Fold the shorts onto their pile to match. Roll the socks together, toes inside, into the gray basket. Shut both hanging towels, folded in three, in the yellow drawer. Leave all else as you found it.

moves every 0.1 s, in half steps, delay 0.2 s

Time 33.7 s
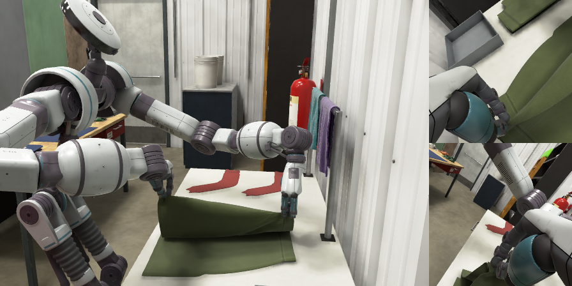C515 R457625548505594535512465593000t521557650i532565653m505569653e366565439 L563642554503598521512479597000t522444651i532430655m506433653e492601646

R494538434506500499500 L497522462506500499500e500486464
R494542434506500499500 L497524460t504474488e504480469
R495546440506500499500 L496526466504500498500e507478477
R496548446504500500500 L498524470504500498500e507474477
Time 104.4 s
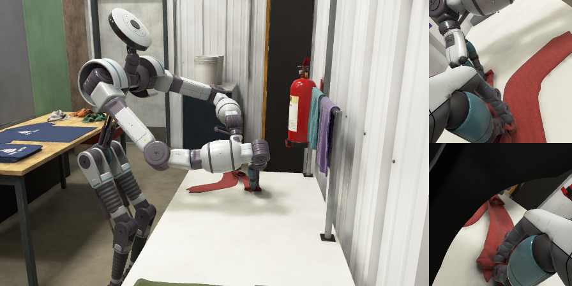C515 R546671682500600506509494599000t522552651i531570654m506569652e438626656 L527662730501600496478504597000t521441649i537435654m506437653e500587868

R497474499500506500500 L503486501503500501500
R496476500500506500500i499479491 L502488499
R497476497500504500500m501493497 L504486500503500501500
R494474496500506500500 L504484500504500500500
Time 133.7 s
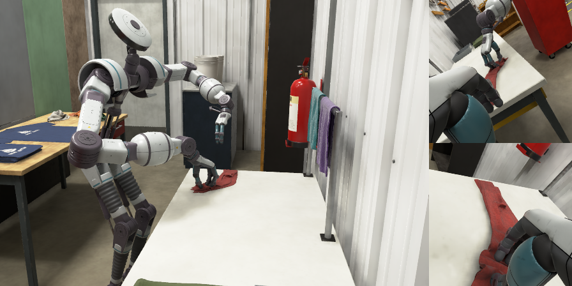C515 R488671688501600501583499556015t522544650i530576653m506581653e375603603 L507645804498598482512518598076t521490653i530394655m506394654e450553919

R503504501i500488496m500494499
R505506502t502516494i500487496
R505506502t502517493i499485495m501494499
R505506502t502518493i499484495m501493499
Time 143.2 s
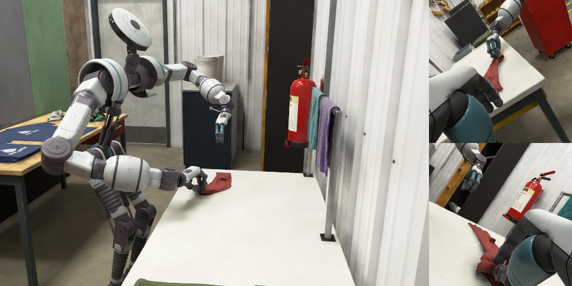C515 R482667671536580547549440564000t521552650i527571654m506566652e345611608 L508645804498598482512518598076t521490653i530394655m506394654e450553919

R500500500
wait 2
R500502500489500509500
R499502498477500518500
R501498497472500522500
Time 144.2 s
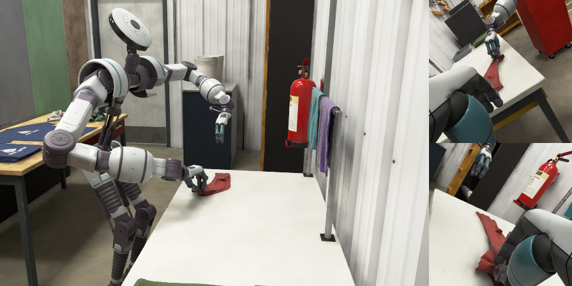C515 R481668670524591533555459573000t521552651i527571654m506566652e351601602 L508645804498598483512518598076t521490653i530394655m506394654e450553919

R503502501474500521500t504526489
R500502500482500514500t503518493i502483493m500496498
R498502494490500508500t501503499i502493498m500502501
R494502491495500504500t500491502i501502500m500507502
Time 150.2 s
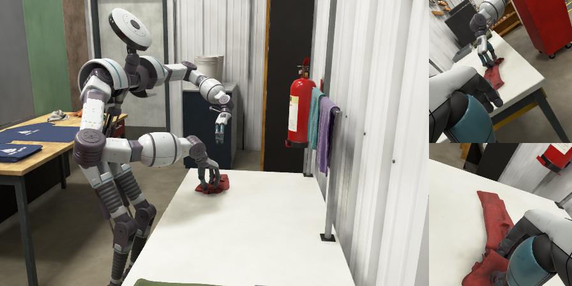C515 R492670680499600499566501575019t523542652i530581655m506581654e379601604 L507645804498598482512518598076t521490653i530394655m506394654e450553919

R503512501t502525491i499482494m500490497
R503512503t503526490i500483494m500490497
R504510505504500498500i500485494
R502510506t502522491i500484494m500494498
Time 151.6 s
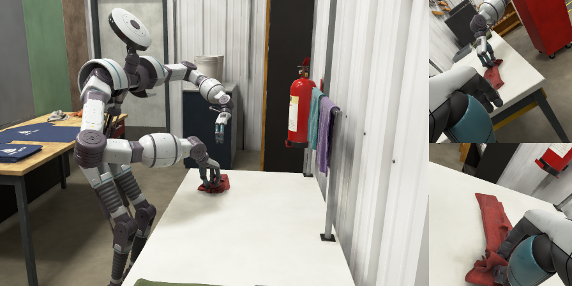C515 R493670682501600501566498575001t522550651i529573654m506571653e380602604 L507645804498598482512518598076t521490653i530394655m506394654e450553919

hold
R498502501502500499500t503527488m500492496
R498490501505500496500i500479491
R499478498508500493500m500491496
R499468498510500492500i499478491
R497464497511500491500t502527488
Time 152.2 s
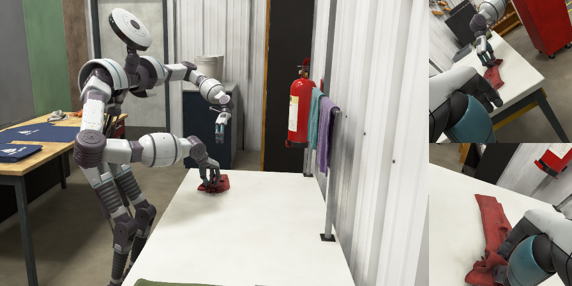C515 R493669682502600502566497575000t523551651i530573655m506571653e379602604 L508645804498598482512518598076t521490653i530394655m506394654e450553919

R497466497513500488500
R497470497514500488500
R497472497514500488500
R497478499515500490500
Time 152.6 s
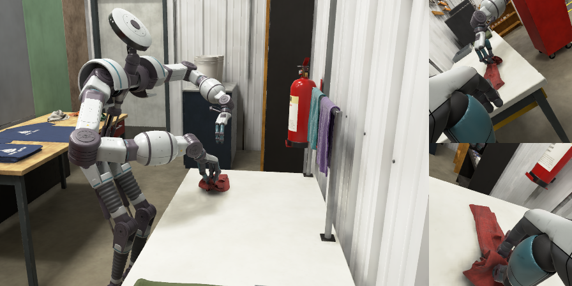C515 R493662682509599510565487575000t523551651i530573655m505569653e374600602 L508645804498598482512518598076t521490653i530394655m506394654e450553919

R499482498513500488500i499477490
R499490498511500491500
R499496498510500492500
R501498497
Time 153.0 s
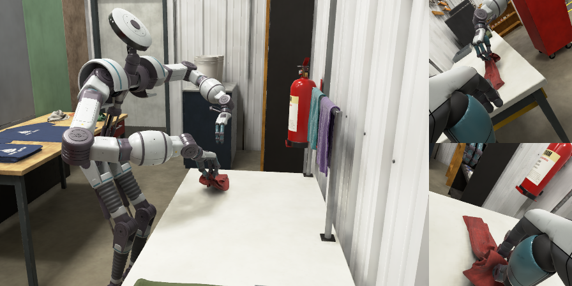C515 R493657682517597519564475573000t523552651i529573655m505569653e368599601 L508645804498598482512518598076t521490653i530394655m506394654e450553919

hold
hold
hold
hold
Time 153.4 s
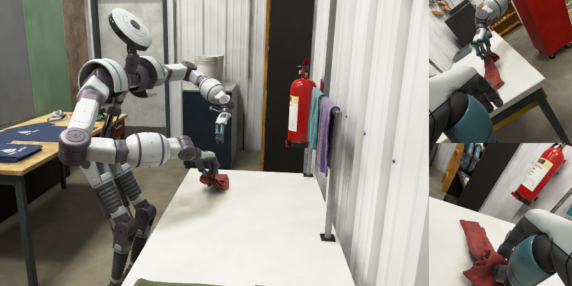C515 R493656681520595523562469572000t522552651i528573655m505569653e366600601 L508645804498598482512518598076t521490653i530394655m506394654e450553919

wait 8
R499500498504498498500
R499500498505496496500
R499502498507494495500
R500500500507492495500
R499502498507492495500
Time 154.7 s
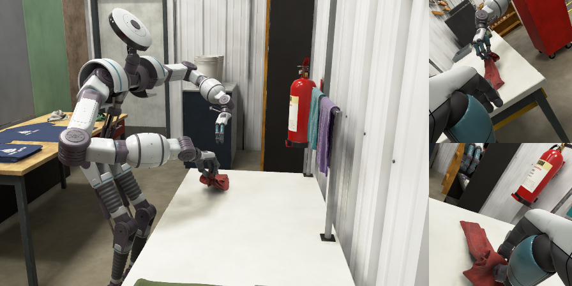C515 R493656681521595525561467572000t522552651i528574655m505569653e366600602 L508645804498598482512518598076t521490653i530394655m506394654e450553919

R499502498505492496500
R499502498506492498500e499506503
R500500500507492497500
R499500498507494495500
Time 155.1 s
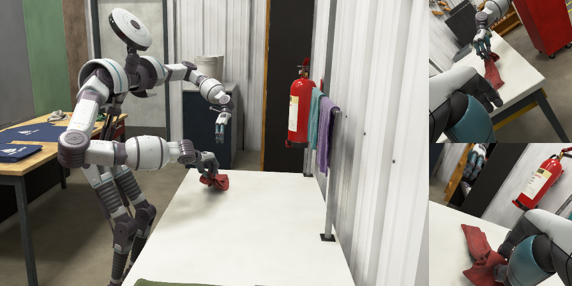C515 R493656681523593530556462574000t522552651i528574655m505569653e365602603 L508645804498598482512518598076t521490653i530394655m506394654e450553919

R499502498507494495500
R499502498507492495500
R499502498507492497500
R501502497507492497500
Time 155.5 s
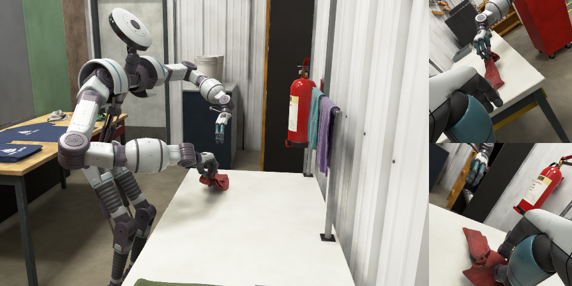C515 R493656681524590535551457574000t522552651i528574655m505569653e364604603 L508645804498598482512518598076t521490653i530394655m506394654e450553919

R501502497507492495500
R499504498507492495500
R498502496507492495500
R499500498507492495500
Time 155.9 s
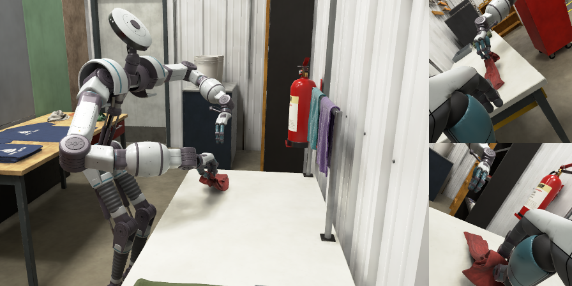C515 R493656681524588541546452575000t522552651i528574655m505569653e364608605 L508645804498598482512518598076t521490653i530394655m506394654e450553919

R500502496507492495500
R499504498507490497500
R501504497509490496500
R501502497507490497500
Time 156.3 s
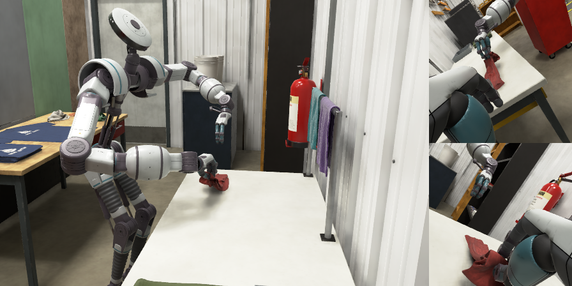C515 R493656681525585547540447575000t522552651i528574655m505569653e365611607 L508645804498598482512518598076t521490653i530394655m506394654e450553919

R498504496507492497500
R498504496507490497500e511508506
R500508496507490497500
R501508493506490498500
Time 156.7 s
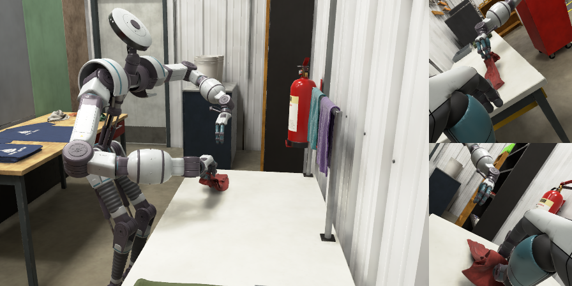C515 R493657680524582553533442574000t522552651i528574655m505569653e366615609 L508645804498598482512518598076t521490653i530394655m506394654e450553919

R500510494506492500500
R499506498504494498500
R500502500
hold
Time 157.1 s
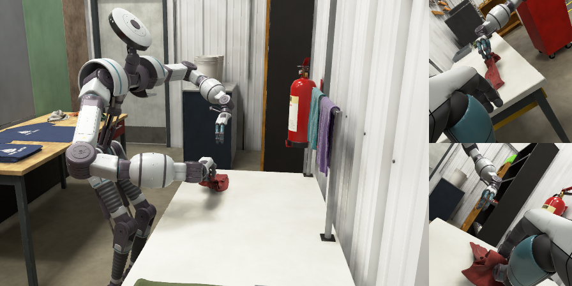C515 R493658679521578558527438574000t522552651i528574655m505569653e369617611 L508645804498598483512518598076t521490653i530394655m506394654e450553919

hold
R498504496503496501500
R500508494506492500500
R501512491507490497500
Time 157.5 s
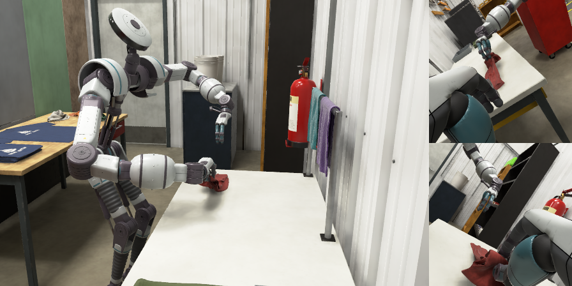C515 R493659679521578559526438574000t522552651i528574655m505569653e369617611 L508645804498598482512518598076t521490653i530394655m506394654e450553919

R500512489507490497500
R497512488
R496510484502496499500
R493512477
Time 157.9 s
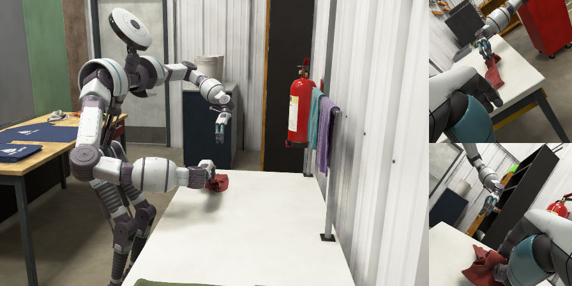C515 R492660678518575564521434572000t523553651i528574655m505569653e372620613 L508645804498598483512518598076t521490653i530394655m506394654e450553919

R492512471
R492512469
R492510469
R494508474496500502500e496490491
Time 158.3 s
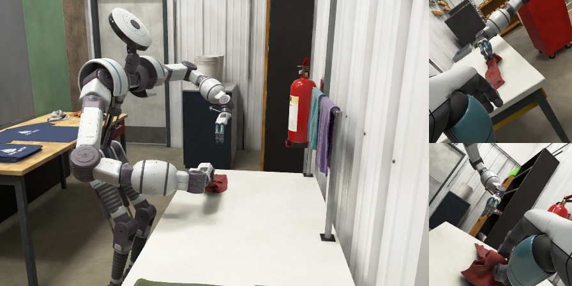C515 R491663674518574564519433572000t523553651i528574655m505569653e371621614 L508645804498598482512518598076t521490653i530394655m506394654e450553919

R494508479493500503500e499484487
R496506484490500502500
R497504486490500502500
R497506486490500502500
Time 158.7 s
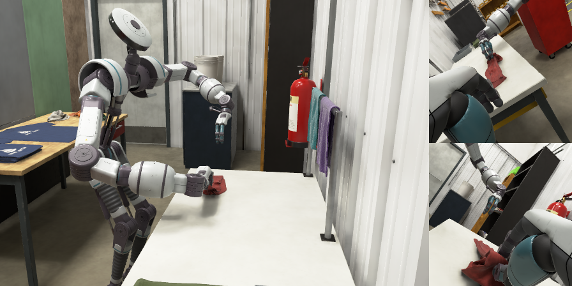C515 R490665668517576563520435573000t523553651i528574655m505569653e371619612 L508645804498598483512518598076t521490653i530394655m506394654e450553919

R497504486491500504500
R497504488491500504500
R499502492490500502500
R499502498484500504500
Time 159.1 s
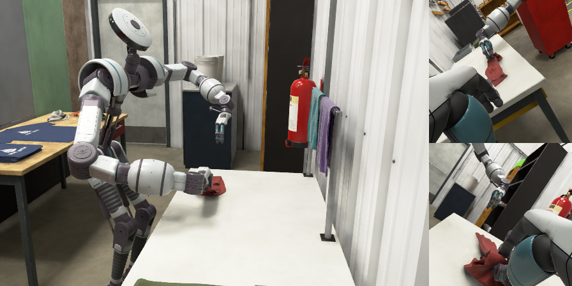C515 R489666665516580557521440577000t523552651i528574655m505569653e370616610 L508645804498598482512518598076t521490653i530394655m506394654e450553919

R501502502479500506500
R501502502473500507500
R501502502469500508500
R501500502467500509500e514462481
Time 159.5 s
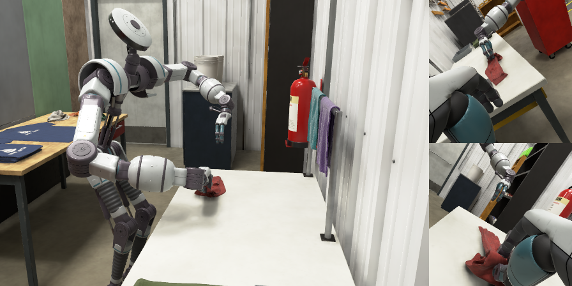C515 R489667664513586549523450583000t523552651i528574655m505569653e370613609 L508645804498598483512518598076t521490653i530394655m506394654e450553919

R500500506467498509500
R500500504467498509500
R500502504469500508500
R502500499478500505500
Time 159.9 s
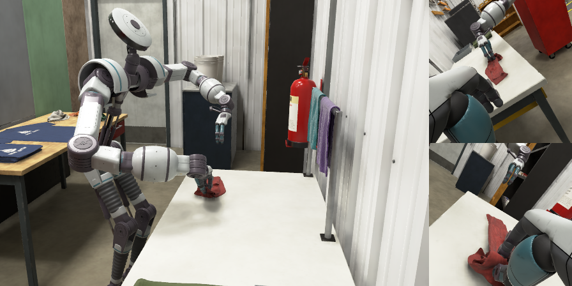C515 R489667664508596528525471592000t523552651i528574655m505569653e373607605 L508645804498598482512518598076t521490653i530394655m506394654e450553919

R500500500
Rt503527488
hold
Rm501493497
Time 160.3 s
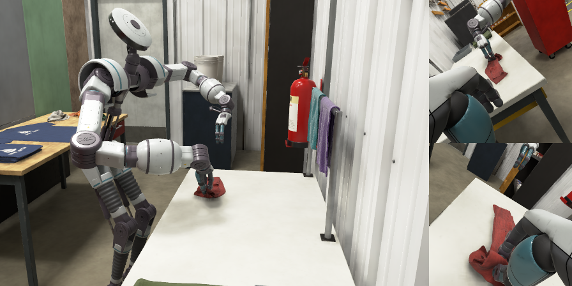C515 R489668664504599513526486596000t523552651i528573655m505568652e376604604 L508645804498598482512518598076t521490653i530394655m506394654e450553919

hold
R499502498498500501500t502520491i501480493m501495498
R498504496496500502500t500506498i501490497m501500500
R498504494494500502500t499492501i501499499m500505501
R500502494494500502500t498492502i501499500m500503502
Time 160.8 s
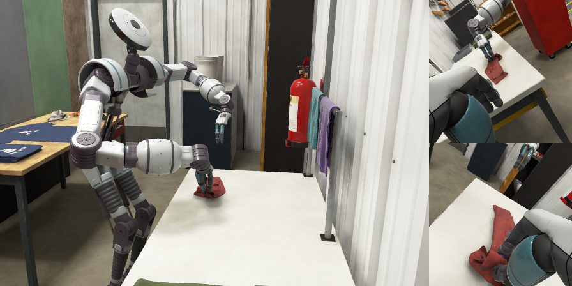C515 R488668663504599513526487596000t523552651i528574655m506569653e376604604 L508645804498598482512518598076t521490653i530394655m506394654e450553919

R500500494494500502500t498489502i501503500m499506502
R500500494494500502500i501502500m500503501
R498500494494500500500t499493500i500505500m500505500
R498500494494500500500t500501500i500501500m500501500
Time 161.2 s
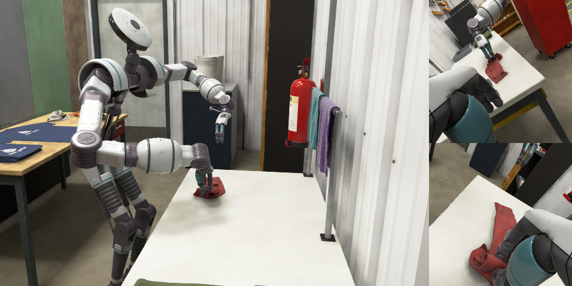C515 R488668662502600509526490596010t522543653i530574655m506573655e377603604 L508645804498598482512518598076t521490653i530394655m506394654e450553919

R498500494t501499500i500503500m500503500
R500502494494500502500t501501500m500501500
R500502494494500502500t500496499i500505499m500504499
R498500494494500502500t500500499i499501500m500501500
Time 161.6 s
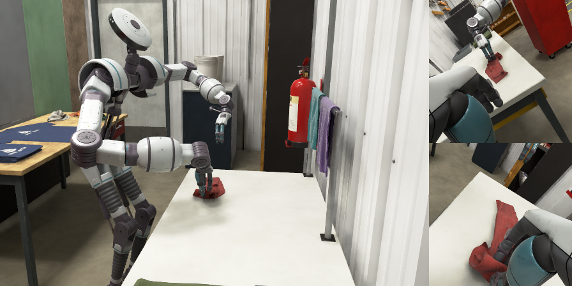C515 R488668661502600506526494596018t521539654i530578655m506577655e377602603 L508645804498598482512518598076t521490653i530394655m506394654e450553919

R498500494494500502500t500497500i499504500m500504500
R498500494494500500500
R501494497t500494500i500506499m500507500
R499486498t500491500i500509499m500510500
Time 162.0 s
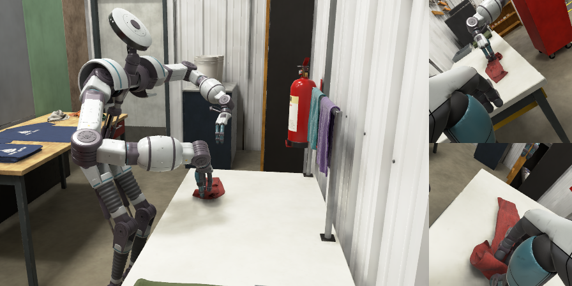C515 R487668659500600502526498597024t521537653i530582655m506580654e377601603 L508645804498598482512518598076t521490653i530394655m506394654e450553919

R501478502t500489500i500512499m500513500e504486494
R502474504t500489500i500509500m500510500
R504468509t500489500i500507501m500508500
R504464516t500491500i500505501m500506500
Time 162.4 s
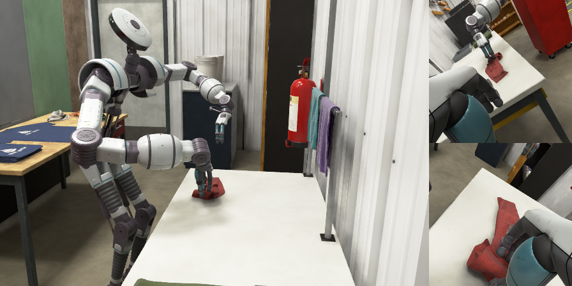C515 R487666659500600500526500597044t521528653i529592654m506591654e377599602 L508645804498598482512518598076t521490653i530394655m506394654e450553919

R506462526
R508466531
R508472531
R507476527
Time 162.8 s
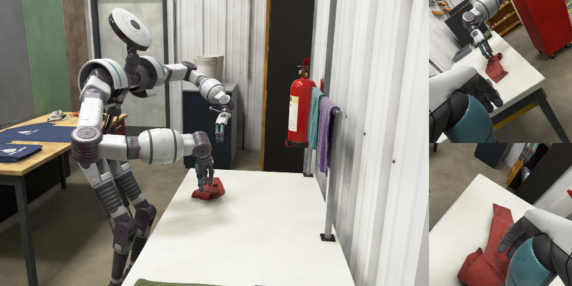C515 R488659662501600500526500597063t521516653i530600655m506600654e378597602 L508645804498598482512518598076t521490653i530394655m506394654e450553919

R505486517
hold
hold
hold
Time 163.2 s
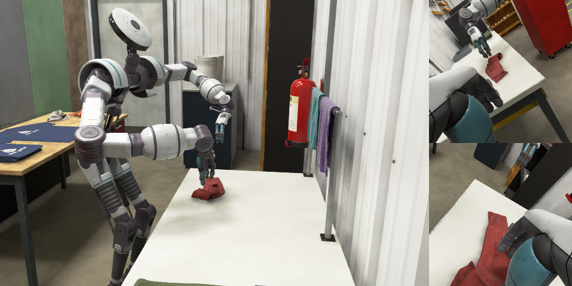C515 R490654667500600500526500597065t521516653i530600655m506601654e381597602 L508645804498598482512518598076t521490653i530394655m506394654e450553919

R502508510498500501500
R505516522496498502500
R506528530494496502500
R508534529493496503500
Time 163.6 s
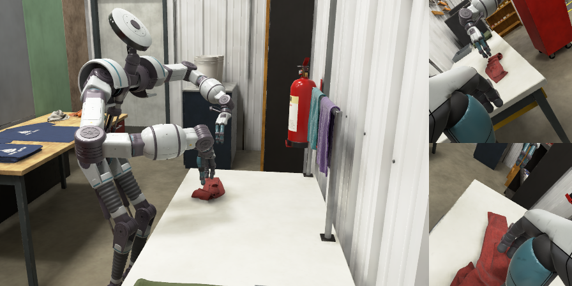C515 R490655668500600499526501597065t521516653i530600655m506601654e382598602 L508645804498598483512518598076t521490653i530394655m506394654e450553919

R505538522493496503500
R503538514494496500500e516508508
R500536504
R500530500
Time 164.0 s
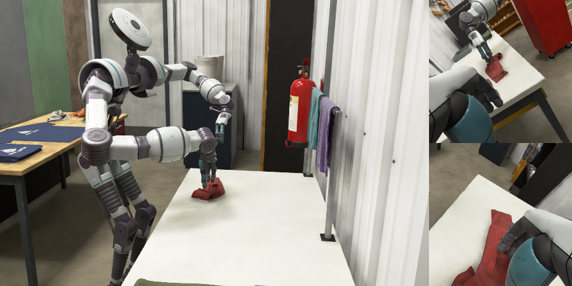C515 R491661673498600495523505597065t521516653i530600655m506601654e387601605 L508645804498598483512518598076t521490653i530394655m506394654e450553919

R498528501
R500524500
R500518500
R500514500t500503500i500498500m500498500
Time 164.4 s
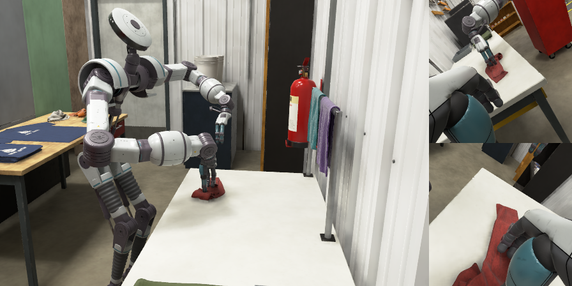C515 R491668674499600494523507597065t521516653i530600655m506601654e387603606 L508645804498598483512518598076t521490653i530394655m506394654e450553919

R501508502t500505500m500499500
R501508502t501511499i500495500m500498500
R502508504500500500500t501520497i500489499m500495499
R502506504503500501500t502529494i500482497m500491498
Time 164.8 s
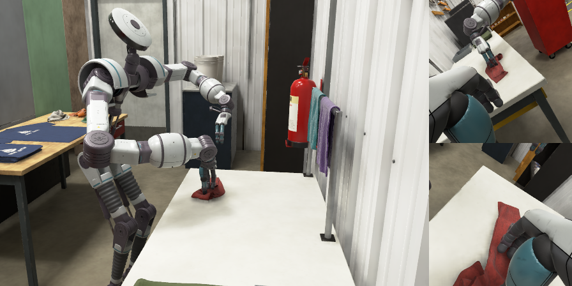C515 R491670674499600494523506597062t521517653i530599655m506599654e387604606 L508645804498598482512518598076t521490653i530394655m506394654e450553919

R502506504t502529493i500480496m500488498
R502504504t502520495i500485497m500489499
R500504506502500499500t501507499i500493499m500492500
R500502506t500499502i500498501m500496501
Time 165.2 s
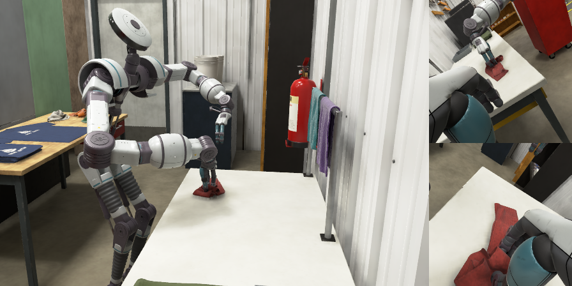C515 R491670675499600495523505597020t523545648i529582652m506590652e388604607 L508645804498598482512518598076t521490653i530394655m506394654e450553919

R500502504502500499500t499496502i500500501
R502502504502500499500t499495502m500499501
R502504504t499494502i500502501m500500501
R502504506502500499500t499488504i500505502m500502502
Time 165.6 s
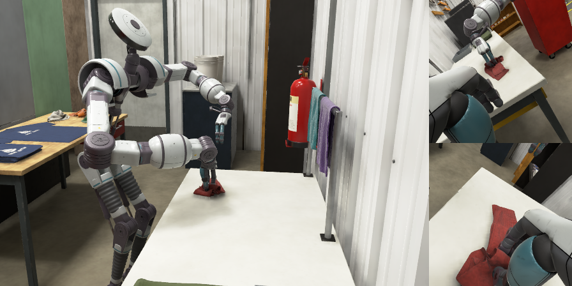C515 R491670676499600496523504597012t523548649i530578652m506583653e388605607 L508645804498598482512518598076t521490653i530394655m506394654e450553919

Rt499490503
R502504504503500501500t499497501i500501500m500500501
R501506502503500501500t500507499i500494499m500496499
R502506504504500498500t501516496i500488497m500494498
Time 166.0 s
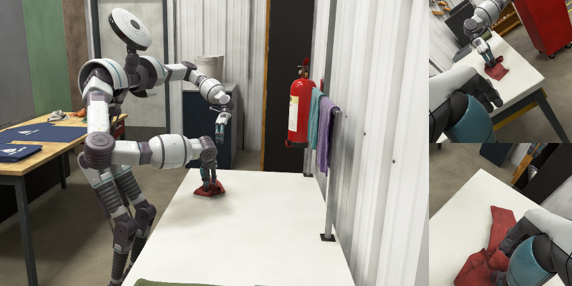C515 R492670677500600497523503597021t522541652i530582654m506583654e388605607 L508645804498598482512518598076t521490653i530394655m506394654e450553919

R500506504t503526491i500483495m500491497
R500506504t503524490i500484494m500491497
R500504504503500501500t503522491
R502506506t503523491i499485495m501493498
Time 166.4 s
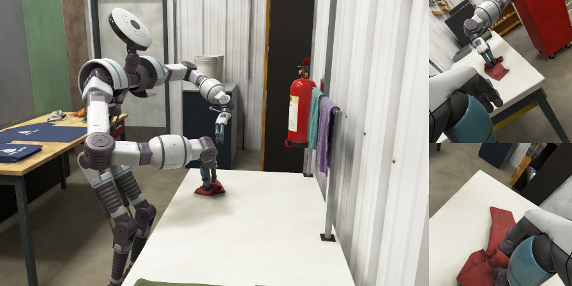C515 R492670678500600499523501597007t522549650i530574653m506578653e388606607 L508645804498598483512518598076t521490653i530394655m506394654e450553919

R502506506504500500500
Rt503524490i500483494m500492498
R500506504
R500506506502500499500i500482494m500492497
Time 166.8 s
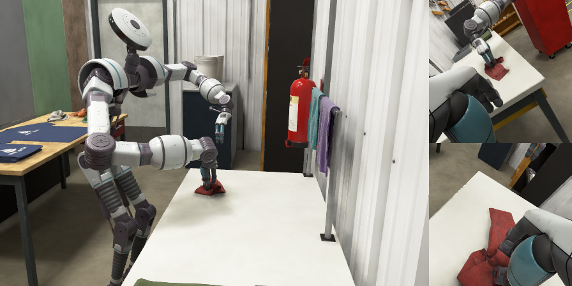C515 R492670679500600500523500597005t522550650i529574653m506576653e388606608 L508645804498598482512518598076t521490653i530394655m506394654e450553919

Rt503525490m501491497
Rt503525489
Rt503526489i499482493
Rt503527489i499481493
